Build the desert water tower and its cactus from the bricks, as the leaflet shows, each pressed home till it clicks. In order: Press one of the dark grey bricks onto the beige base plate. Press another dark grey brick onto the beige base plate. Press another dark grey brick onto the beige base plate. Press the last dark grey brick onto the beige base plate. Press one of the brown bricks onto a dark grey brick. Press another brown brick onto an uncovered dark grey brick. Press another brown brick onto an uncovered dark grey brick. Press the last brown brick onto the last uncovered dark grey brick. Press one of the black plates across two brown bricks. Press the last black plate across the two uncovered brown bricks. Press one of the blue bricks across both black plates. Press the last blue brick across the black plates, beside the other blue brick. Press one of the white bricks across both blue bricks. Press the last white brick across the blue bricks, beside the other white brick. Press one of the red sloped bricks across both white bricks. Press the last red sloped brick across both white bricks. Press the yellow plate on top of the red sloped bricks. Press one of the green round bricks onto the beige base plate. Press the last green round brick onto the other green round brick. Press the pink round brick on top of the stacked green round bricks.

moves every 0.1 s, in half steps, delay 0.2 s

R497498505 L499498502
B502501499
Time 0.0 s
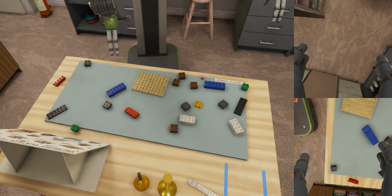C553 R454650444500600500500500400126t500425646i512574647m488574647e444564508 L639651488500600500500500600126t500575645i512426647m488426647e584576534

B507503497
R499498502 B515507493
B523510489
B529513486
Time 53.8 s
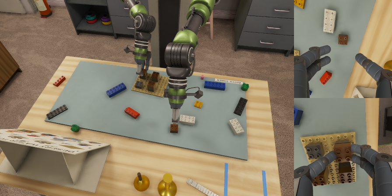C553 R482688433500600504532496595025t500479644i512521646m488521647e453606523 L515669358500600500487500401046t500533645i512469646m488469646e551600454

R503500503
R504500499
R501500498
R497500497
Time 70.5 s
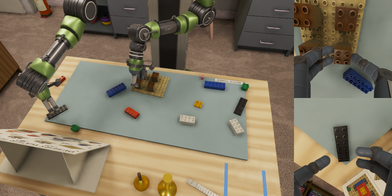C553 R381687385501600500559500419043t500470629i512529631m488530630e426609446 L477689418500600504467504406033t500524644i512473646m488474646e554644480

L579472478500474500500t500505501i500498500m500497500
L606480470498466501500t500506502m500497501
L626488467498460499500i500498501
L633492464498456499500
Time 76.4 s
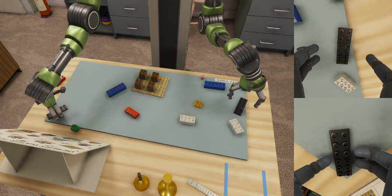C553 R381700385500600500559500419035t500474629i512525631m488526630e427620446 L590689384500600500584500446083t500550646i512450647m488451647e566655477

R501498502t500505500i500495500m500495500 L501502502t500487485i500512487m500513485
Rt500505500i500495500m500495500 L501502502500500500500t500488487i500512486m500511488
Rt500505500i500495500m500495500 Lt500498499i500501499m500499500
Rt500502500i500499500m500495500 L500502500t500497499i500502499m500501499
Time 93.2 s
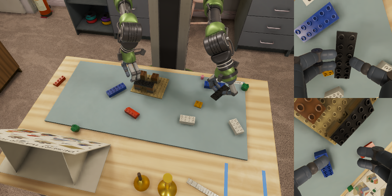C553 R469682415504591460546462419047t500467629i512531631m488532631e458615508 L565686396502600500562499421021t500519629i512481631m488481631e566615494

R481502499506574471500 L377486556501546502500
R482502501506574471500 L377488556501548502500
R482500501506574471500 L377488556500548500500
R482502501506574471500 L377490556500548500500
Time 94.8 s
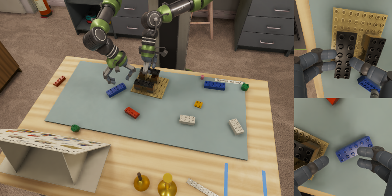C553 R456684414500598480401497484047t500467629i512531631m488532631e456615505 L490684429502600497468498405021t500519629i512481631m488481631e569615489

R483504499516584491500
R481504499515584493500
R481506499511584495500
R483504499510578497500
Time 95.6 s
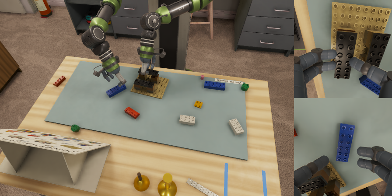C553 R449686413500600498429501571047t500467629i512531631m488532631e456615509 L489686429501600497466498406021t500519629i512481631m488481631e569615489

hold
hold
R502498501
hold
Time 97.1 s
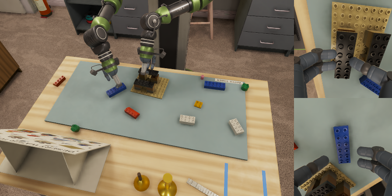C553 R448686413500600500444501583049t500466630i512532632m488533632e457615511 L489686429501600497466498406021t500519629i512481631m488481631e569615489

Rt500479504
Rt500487500
Rt500494499i500504500
Ri500501500
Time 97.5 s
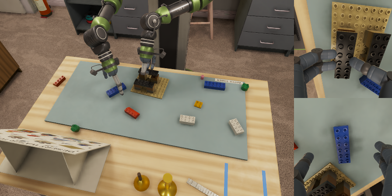C553 R448686413500600500444501583123t500431646i512570647m488571647e457615511 L489686429501600497466498406021t500519629i512481631m488481631e569615489

Rt500504499i500495500m500495500 L502500501
R501500502t500512500i500488500m500487501 L502506501499500502500
Rt500512500i500488500m500487500 L502510501497500505500
R501502502t500512500i500489500m500488500 L502514501497500505500
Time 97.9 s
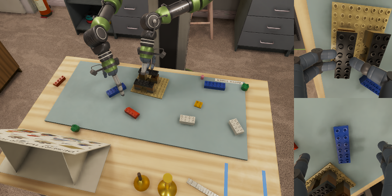C553 R448686413500600500444501583122t500430646i512568647m488568647e457615511 L489686429501600497466497406021t500519629i512481631m488481631e569615489

R501502502t500511500i500489500m500489500 L502514501
R501502502t500511500i500489500m500488500 L502508501
R501502502t500511500i500489500m500488500 L503504503
Rt500511500i500489500m500488500 L501502504
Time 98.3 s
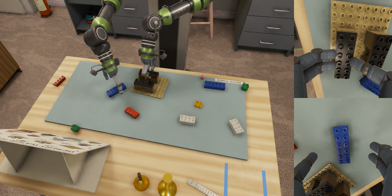C553 R448687413500600500444501583096t500443646i512556647m488555647e457615511 L489688429499600496466496406021t500519629i512481631m488481631e570615489

R500502500t500511500i500489500m500488500 L499502504
R502502499t500511500i500489500m500488500 L496502501
R501502502t500511500i500488500m500489500 L498502499
R501502502t500510500i500490500m500495500 L499502498
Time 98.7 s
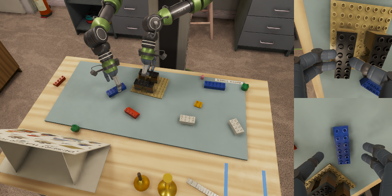C553 R448687413500600500444501583070t500456646i512543647m488541647e457615511 L489688430499600496466495406021t500519629i512481631m488481631e570615489

R501504502t500505500i500495500m500495500 L501502498
Ri500499500m500499500 L504506499
Rt500506499i500495499m500493499 L502510501
Rt500501500i500499500m500499500 L502514501
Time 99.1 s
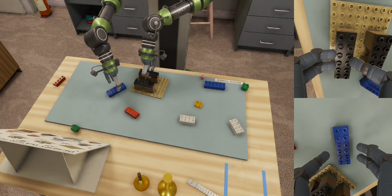C553 R448688413500600499444501583051t500466646i512534647m488533647e457615511 L489688429499600496466496406021t500519629i512481631m488481631e569615489

R501500502t500506499i500495499m500496499 L501518502
Rt500499500i500500501m500501500 L501518502
Ri500500501
R500500500i500501500
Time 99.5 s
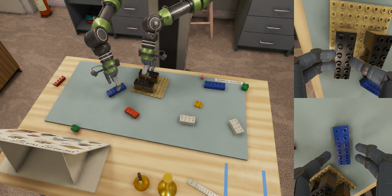C553 R449688414500600499444501583043t500470645i512530646m488530646e457615511 L489689429499600495466495406021t500519628i512480630m488481630e569615489

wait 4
R499500498
hold
hold
hold
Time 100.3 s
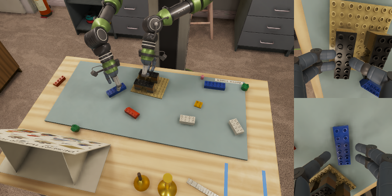C553 R449688413500600499444501583046t500468645i512531646m488531646e457615511 L489689429499600495466495406021t500519628i512480630m488480630e569615489

R500506500 L501506502t500495498i500505499m500505498
R500512500501500502500 L501502502t500498500i500502500m500502500
R500526500 L501498502t500501500i500499500m500499500
R500534500t500504500i500496500m500496500 L501494502t500502500i500498500m500498500
R501534502t500505500i500495500 L501484502t500504500i500496500m500496500
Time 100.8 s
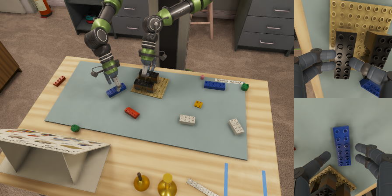C553 R448689413500600500444500583046t500468645i512531646m488531646e457615510 L489689429499600495466495406021t500519628i512481630m488481631e569615489

R501524502m500496500 L501476502t500497501i500504500m500504500
R501512504t500505500i500495500m500496500 L501480502t500496501i500504500
Rt500505500i500495500m500496500 L500488500502500499500t500496501i500507501m500505500
R501502502t500505500i500495500m500496500 Lt500495500m500505500
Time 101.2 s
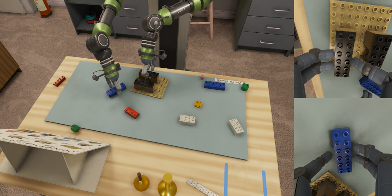C553 R448695413499600500444500583039t500472645i512527646m488527646e456615509 L489687429499600496466496406025t500521629i512479630m488479631e570615489

R501500502t500505500i500495500m500496500 L499498498504500499500i500505500m500505500
R500492500t500500501i500495500m500496500 L500500500504500499500t500498499i500501499m500502499
R501480502t500499500i500501500m500499500 L501502502504500499500t500493496i500505497m500505497
R501462502t500513495i500491497m500492497 L501502502504500499500t500498499i500502499m500502499
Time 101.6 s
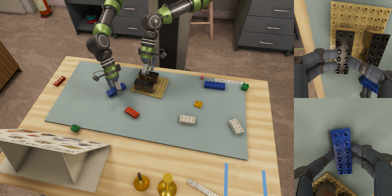C553 R448695413499600500444500583030t500477645i512523647m488523646e456615509 L489686429499600497466497406012t500515629i512485631m488485631e569615489

R501450502t500527488i500482493m500483494 Lt500495498i500504499m500504499
R501450502t500535482i500474489m500475490 L501504502t500494497i500506498m500506498
R501460502t500532484i500473489 L502508501t500502502i500499501m500499501
R502476501m500474490 L502516501i500498502m500498502
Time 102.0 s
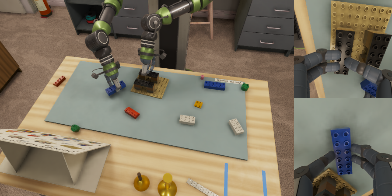C553 R448691413500600500444500583026t500479645i512522646m488522646e457615510 L489686429500600499466499406005t500511627i512489629m488489629e568615489

Rt500530485 L501522502
L501526502
L501532502t500504503m500499501
L501532502502500499500
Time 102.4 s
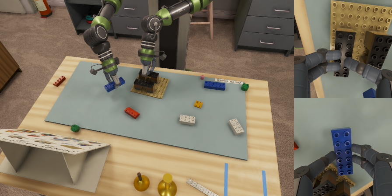C553 R448685413499600500444500583025t500480644i512522646m488522646e457615511 L489688429500600499466499406004t500510627i512489630m488489630e568615489

L501532504t500505504m500498502
Li500498502
Lt500502503i500500502m500500502
Lt500499501i500502501m500502501
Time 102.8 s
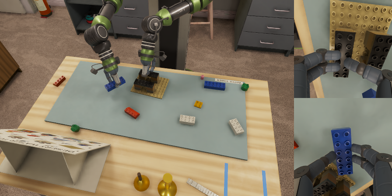C553 R449685414499600500444500583025t500480644i512522646m488522646e457615511 L489688429499600499466499406004t500510626i512488628m488489628e568615488

Lt500496499i500504500m500504500
R498500499 Lt500495499i500505500m500504500
Lt500497500
R497500497 Lt500500502i500500504m500500504
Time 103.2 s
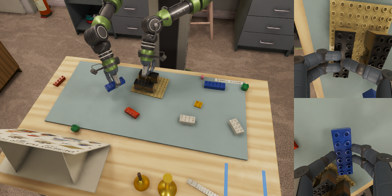C553 R449685413499600500444500583025t500480644i512522646m488522646e457615511 L489689429499600499466499406000t500508624i512490626m488491626e568615488

Lt500503503i500498505m500498505
Lt500504504i500497506m500497506
Lt500505505i500496506m500496506
Lt500506505
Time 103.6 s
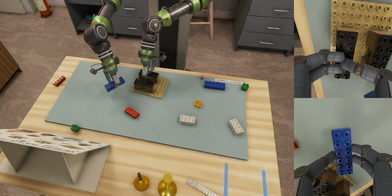C553 R448685413499600500444500583025t500480644i512522646m488522646e457615511 L489690430499600500466499406000t500504623i512494624m488494624e568615488

Lt500507505m500495506
Li500495506
R504498499500496500500 L501510498
R513494502502492499500 L503486497t500508505i500494506m500494506
R529488508502484499500 L504464499t500509505i500493506m500493506
R550478514501474502500 L508444500500498500500t500508504m500494504
R567470522501466502500 L526440496500484500500t500511502i500491501m500490501
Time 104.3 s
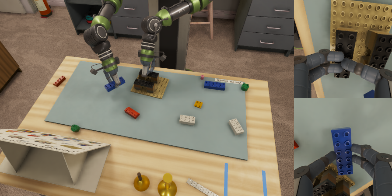C553 R449685413500600500442500581025t500480644i512522646m488522646e457616511 L489688429500600500466500406000t500508626i512491628m488491628e568615489

R581468526501460502500 L560452492500464500500t500517501i500484501m500484501
R585472527501458502500 L594470486500442500500t500523506i500477506m500477506
R587476526501456502500 L620484481500426500500t500526516i500477515m500477515
R585480525501456504500 L633496477499418498500t500527515i500476514m500476514
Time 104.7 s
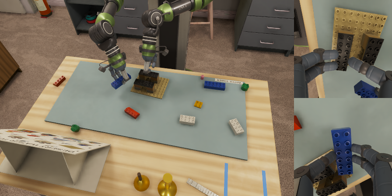C553 R458681416498600500429499571025t500480644i512522646m488522646e457615513 L493680428500600500474500403021t500520629i512482630m488482631e571615490

R582484523501456504500t500529486i500472488m500474489 L639504475499414498500t500524510i500472510m500471510
R576494523501460502500 L641508475499414498500t500520503
R565502520500466500500 L641512476499412498500i500485501m500485501
R549512517502474499500 L641514476499412498500
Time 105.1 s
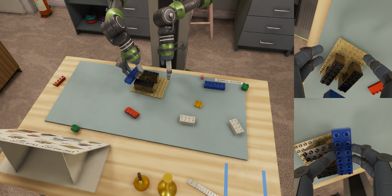C553 R473678420496600500414496550025t500480644i512522646m488522646e457615515 L513679424499600500518500402083t500552645i512452646m488451646e577614496

R528518510 L639516477499412498500
R514518504 L639518477499414498500
R505512503500498500500 L639522477499414496500
L630524480499420496500
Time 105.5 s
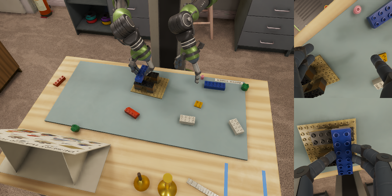C553 R482679422495600500407496535025t500480644i512522646m488522646e457615514 L537681420499600501563501423110t500564646i512437647m488437647e576613503

L616524482499428498500
L592520485499444498500
L566516489499460498500
L540510494499476498500
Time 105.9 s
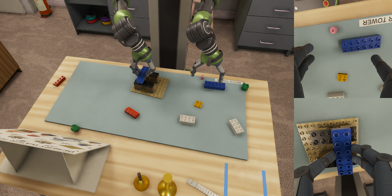C553 R483680422495600500406496534025t500480644i512522646m488522646e457615514 L561685416499600500593501464110t500564646i512437647m488437647e569614503

L520504498499488498500
hold
hold
hold
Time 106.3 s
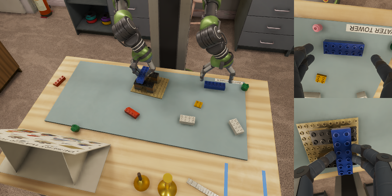C553 R483680422495600500406496534025t500480644i512522646m488522646e457615514 L567687414500600500597500477110t500564646i512437647m488437647e568614501

L498500501
hold
R501498504
hold
hold
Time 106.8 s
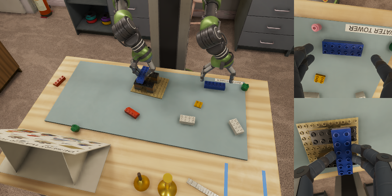C553 R483680422495600500406496534025t500480644i512522646m488522646e457615514 L567687414500600500597500477110t500564646i512437647m488437647e568614501

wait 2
R501500502 Lt500501500i500499500
Lt500504500i500496500m500497500
Lt500508500i500493500m500493500
R501498502 Lt500509500i500491500m500490500
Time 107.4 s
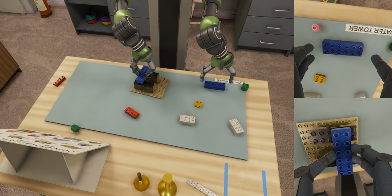C553 R483680423495600500406496534025t500480644i512522646m488522646e457615514 L567687414500600500597500477112t500565646i512436647m488436647e568614501

Lt500507500i500493500
Lt500504500
Lm500499500
hold
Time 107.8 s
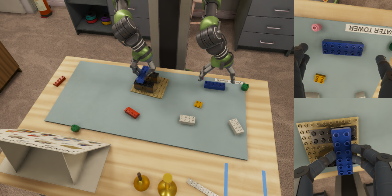C553 R483680423495600500406496534025t500480644i512522646m488522646e457615514 L567687414500600500597500477126t500575646i512426647m488426647e568614501

hold
R500502500 L501502502t500491500i500508500m500508500
R500506500 L501506502t500493502i500503501m500503501
R500508500 L501510502t500485504i500511503m500511503
R498510501 L501510502t500497499i500503499m500503499
Lt500500498i500502499m500502499
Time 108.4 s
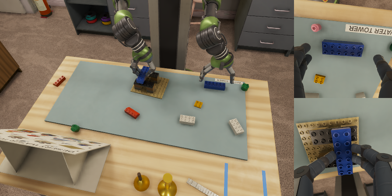C553 R483681422495600500406495534025t500480644i512522646m488522646e457615514 L567688414500600500597500477119t500567647i512431648m488431648e567614501

R496504501t500528487i500472487m500473488 Lt500503497i500499498m500499498
R497502503 Lt500500499i500499499m500499499
R500502506 Lt500486502i500511502m500511502
R502500506 L498500501t500499500i500502500m500502500
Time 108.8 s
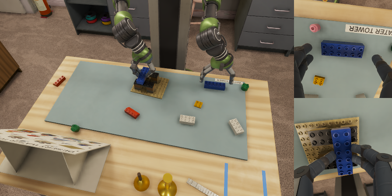C553 R483682422495600500406496534025t500479644i512521646m488522646e457615513 L567689414500600500597500477115t500566646i512434647m488434647e567614501

R505500503 L498500501t500492501i500506501m500506501
R504500501 Lt500506498i500497498m500497498
R503502497
R499508498 Li500497499m500497499
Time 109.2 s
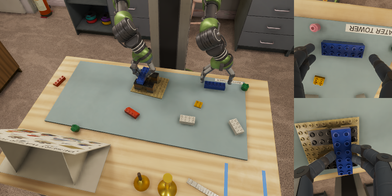C553 R483682423495600500406495534025t500479644i512521646m488522646e457615514 L567689414500600500597500477103t500559647i512440648m488440648e567614500

R498514499
R498522501 Lt500501500
R501526502
R501530502t500531484i500474490m500476491
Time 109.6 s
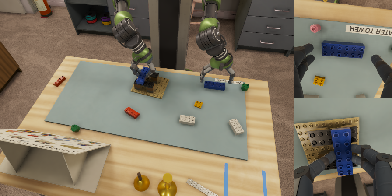C553 R483682422495600500406496534025t500479644i512521646m488521645e457615513 L567689414500600500597500477110t500564645i512437647m488437647e567614500

R501528502
R499528502501500502500
R499526502504500505500
R499526502505500509500
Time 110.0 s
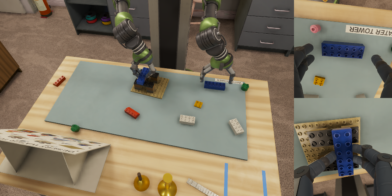C553 R483684422495600499406496535025t500481643i512523646m488523645e457615513 L567689415500600500597500477111t500565645i512437647m488437647e567614500

R499526502505500509500
R497524503504500507500
hold
hold
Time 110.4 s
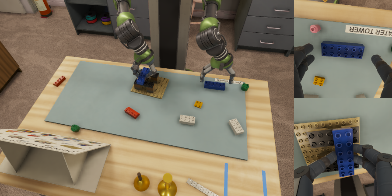C553 R483684422491600501407491535025t500482642i512524646m488524646e458615512 L567689415500600500597500477111t500565645i512437647m488437647e567614500

hold
R495524504
hold
hold
L497500497
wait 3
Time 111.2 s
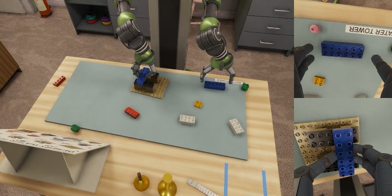C553 R483684422490599501407490535024t500483642i512524646m488524646e458615512 L567689414500600500597500477111t500565645i512437647m488437647e567614500

R495514504t500521491i500478493m500479493 L497506497
R495504504t500507498i500492499m500492499 L497512497
R495500504t500499500i500501500m500501500 L497526497500498500500
Rt500499500i500502500m500502500 L499534498t500495500i500504500m500504500
R497500503t500499500i500503500m500503500 L500534500i500505500m500505500
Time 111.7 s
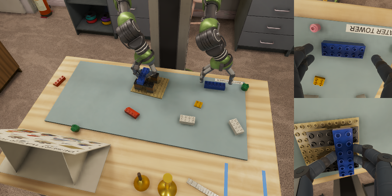C553 R483684422490599501407490534025t500482642i512524646m488524646e458615512 L567690414500600500597500477111t500565645i512437647m488437647e567614500

R497496503 L501524502500500500500t500495500i500505500
R499480502 L499514502t500495500i500505500m500505500
R498466501m500499500 Lt500495500i500505500m500505500
R490454495499498498500t500500499m500499500 Lt500495500i500505500m500505500
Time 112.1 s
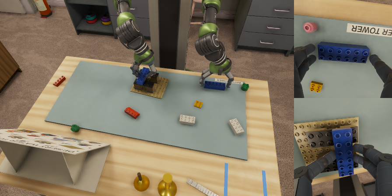C553 R483683422490599502407490534031t500479643i512527646m488527646e458615512 L567695413500600500598500478102t500560645i512441647m488441647e567615498

R475450487499496498500t500495500i500503500m500503500 Lt500495500i500505500m500505500
R445460469499490496500t500484502i500512500m500512500 L500492500t500499500i500505500m500505500
R415476452500486494500t500475503i500520500m500520500 L500480500t500492501i500506501m500506501
R392492438500482492500t500478502 L501462502t500477500i500517501m500516501
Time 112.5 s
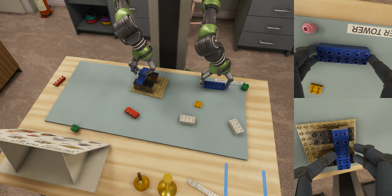C553 R481677422490600502406490534032t500478642i512527646m488527646e457615512 L567696414500600500598500478093t500556645i512445646m488445647e567615498

R382504433500482492500t500486501m500512500 L501450502t500462495i500527499m500527499
R379512432498480492500 L501452502t500459494i500531498m500530498
R382516435498482492500 L501462502t500460493i500533497m500532497
R395520442500484494500t500499500 L499478502m500533497
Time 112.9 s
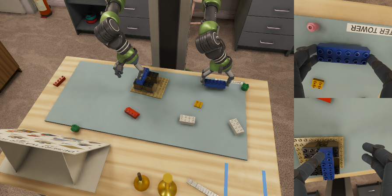C553 R463675411495600501403495524076t500453645i512546647m488546646e456614499 L567690413500600500598500478089t500553645i512446647m488446647e567614500

R412520451500486494500t500499500
R435518465499490496500 L501496502
R458512477499492498500
R478506490
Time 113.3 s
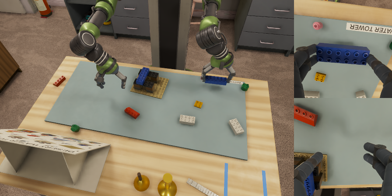C553 R446678401500600500401500515078t500452645i512547646m488547646e450611486 L567686413500600500598500478089t500552645i512446647m488446647e567614500

R491502497
hold
hold
hold
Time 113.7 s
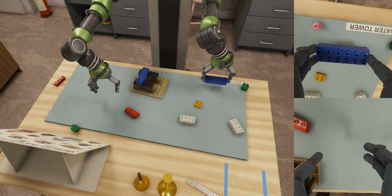C553 R442680399500600500401500512078t500452645i512547646m488547646e448610483 L567686413500600500598500478089t500552645i512446647m488446647e567614500

hold
hold
L501500504
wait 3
L501498502
